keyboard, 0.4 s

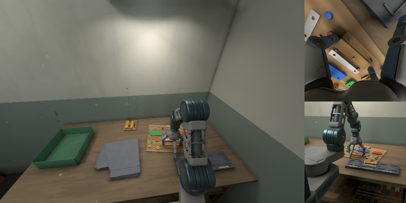R 164 736 540, 0 100 0, -100 0 -1, 123, tips 0 -71 157, 124 0 138, 0 71 157, -124 0 138. Base. Camera 773, 0 52 85, 100 0 0

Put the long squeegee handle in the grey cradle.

> s1 x14 thumb 0 7 0 index -1 0 1 middle 0 -9 0 ring 1 0 1
